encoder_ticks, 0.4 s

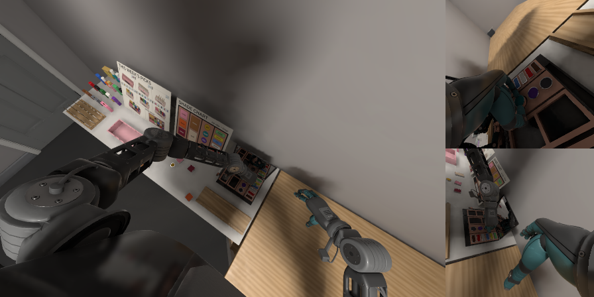R joints -17 43 -1 132 53 -68 -17, 379 -233 264, 0 1 -100, 70 71 1, 96, tips 15 -12 123, 21 106 124, 4 106 125, -13 107 122. L joints 40 24 -91 75 69 -26 -46, 411 -3 9, 15 1 -99, -2 100 0, 12, tips 17 -28 106, 18 -65 108, 7 -45 63, -10 -43 55. Torso joints 719. Base. Head 35 69. Camera 206 32 897, 30 21 -93, 57 -82 0
1860,2532,2032,3546,2645,1272,1850,96,15,-12,123,21,106,124,4,106,125,-13,107,122,2503,2321,1018,2896,2835,1757,1525,12,17,-28,106,18,-65,108,7,-45,63,-10,-43,55,719,0,0,2048,2446,2831

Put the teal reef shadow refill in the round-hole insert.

1859,2533,2033,3546,2646,1272,1850,96,15,-12,123,21,106,124,4,106,125,-13,107,122,2507,2303,1023,2858,2936,1723,1457,0,17,-32,104,19,-59,106,7,-45,63,-10,-43,55,719,0,0,2048,2445,2831
